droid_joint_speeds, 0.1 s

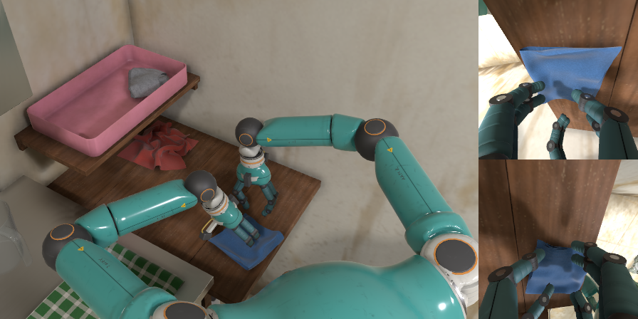R joints 110 32 -93 69 -72 83 6, 523 -39 871, -17 -5 -98, -62 -77 15, 40, tips 0 -29 146, 12 28 147, -12 28 146. L joints 83 54 -66 112 -95 63 102, 443 20 874, 4 -45 -89, 89 42 -18, 40, tips 0 29 145, 12 -28 147, -12 -28 147. Torso joints 442. Base. Camera -289 255 1848, 70 -21 -68, -27 -96 2

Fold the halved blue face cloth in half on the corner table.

[0.00, -0.07, 0.00, -0.09, 0.00, 0.06, -0.15, 0.68, 0.000, 0.000, 0.000, 0.000, 0.000, 0.000, 0.000, 0.000, 0.000, 0.03, -0.03, -0.05, 0.10, -0.31, -0.03, 0.31, 0.68, 0.000, 0.000, 0.000, 0.000, 0.000, 0.000, 0.000, 0.000, 0.000, 0.000, 0.000, 0.000, 0.00]
